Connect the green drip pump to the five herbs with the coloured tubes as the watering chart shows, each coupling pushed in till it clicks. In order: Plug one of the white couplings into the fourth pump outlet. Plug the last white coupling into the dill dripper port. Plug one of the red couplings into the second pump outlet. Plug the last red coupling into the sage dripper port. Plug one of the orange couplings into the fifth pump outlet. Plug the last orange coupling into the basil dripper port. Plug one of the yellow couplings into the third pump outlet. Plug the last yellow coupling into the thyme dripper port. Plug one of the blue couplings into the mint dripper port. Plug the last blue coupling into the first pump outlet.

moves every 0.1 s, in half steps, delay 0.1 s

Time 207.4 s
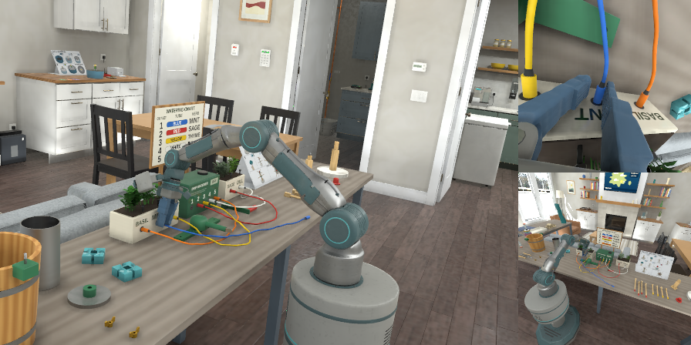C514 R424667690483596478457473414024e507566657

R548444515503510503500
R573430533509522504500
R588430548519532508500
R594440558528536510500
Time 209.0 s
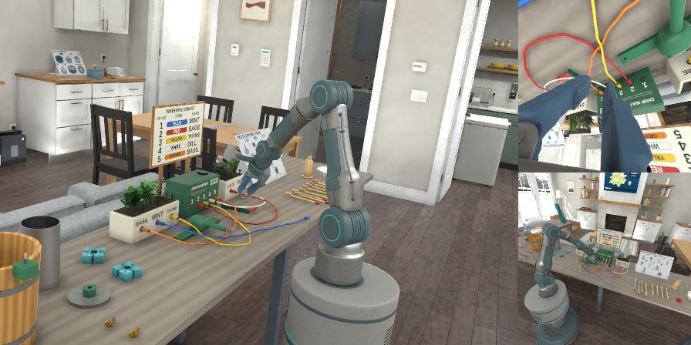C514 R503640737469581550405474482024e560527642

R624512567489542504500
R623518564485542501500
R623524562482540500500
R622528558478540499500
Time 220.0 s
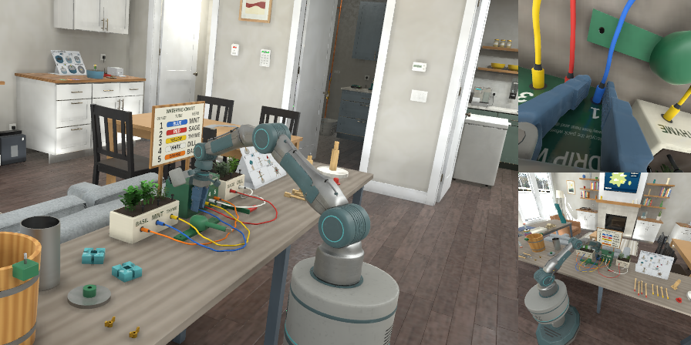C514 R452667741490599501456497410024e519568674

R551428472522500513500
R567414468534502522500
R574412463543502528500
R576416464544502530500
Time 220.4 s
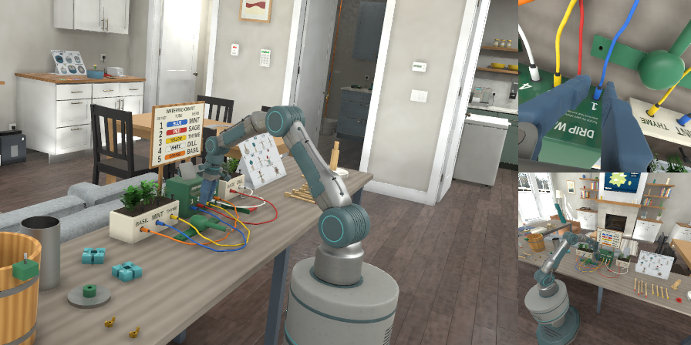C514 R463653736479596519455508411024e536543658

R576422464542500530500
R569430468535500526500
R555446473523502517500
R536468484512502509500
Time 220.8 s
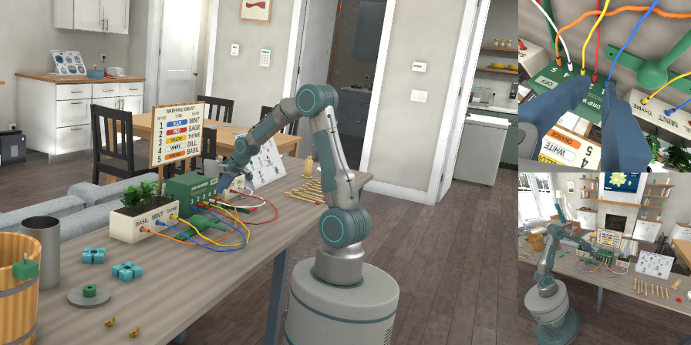C514 R479636728460579546450524416024e553528641

R518486494
hold
hold
hold
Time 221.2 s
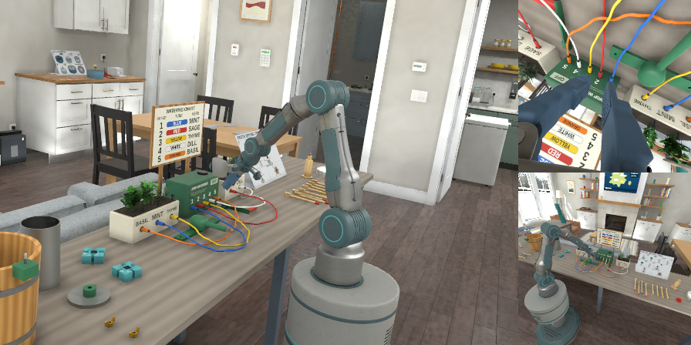C514 R481635728459578548450525417024e555527639

hold
hold
hold
hold
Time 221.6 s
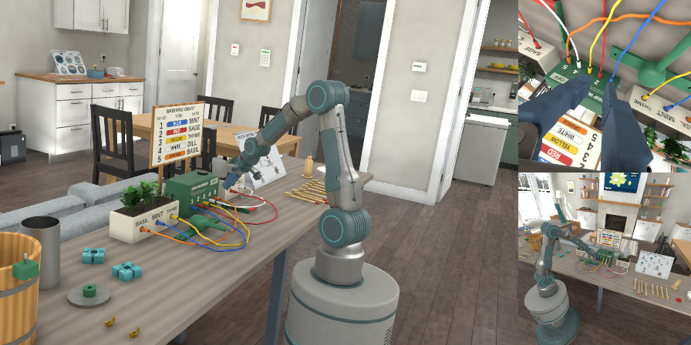C514 R481635728459578548450525417024e555527639

hold
hold
hold
hold
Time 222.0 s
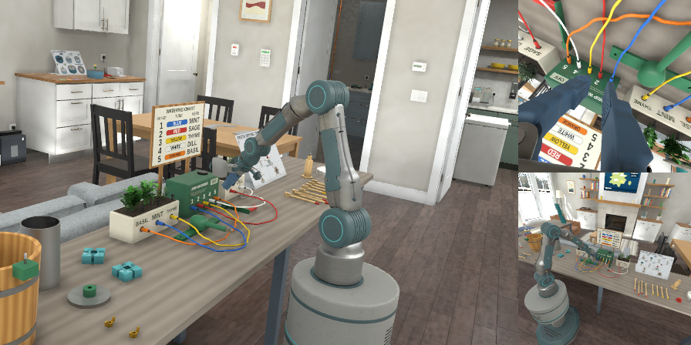C514 R481635728459578548450525417024e555527639

done
